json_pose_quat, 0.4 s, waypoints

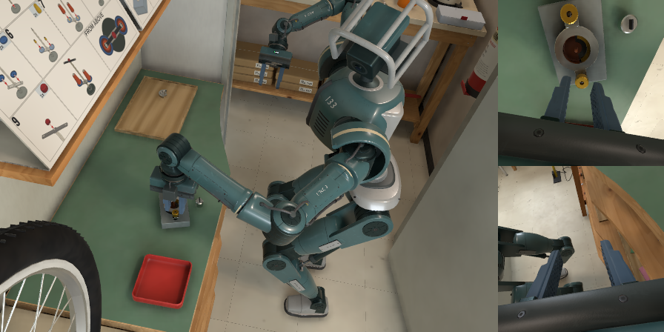R 291 -197 91, 9 81 -57, 99 -10 1, 50. L 508 379 71, -1 0 -100, -99 11 1, 27. Base. Camera 361 1105 1009, -2 -70 -72, -99 -8 11
{"right": {"position": [0.291, -0.197, 0.091], "rotation": [0.305, -0.657, -0.596, -0.346], "gripper": 0.050}, "left": {"position": [0.508, 0.379, 0.071], "rotation": [0.001, 0.667, -0.745, -0.004], "gripper": 0.027}, "base": [0.000, 0.000, 0.000]}

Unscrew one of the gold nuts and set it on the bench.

{"right": {"rotation": [0.306, -0.656, -0.597, -0.345]}, "left": {"position": [0.507, 0.380, 0.050]}}
